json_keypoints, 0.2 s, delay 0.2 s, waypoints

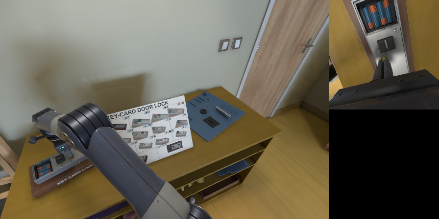R 620 242 105, -1 0 -100, 100 8 -1, 5. Base. Camera 13 107 734, 64 -43 -64, -55 -83 0
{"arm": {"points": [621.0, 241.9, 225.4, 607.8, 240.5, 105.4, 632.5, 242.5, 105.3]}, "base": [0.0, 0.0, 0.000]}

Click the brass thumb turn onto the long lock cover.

{"arm": {"points": [620.5, 242.3, 215.2, 609.5, 241.1, 95.3, 629.4, 242.7, 95.1]}, "base": [0.0, -0.3, 0.000]}
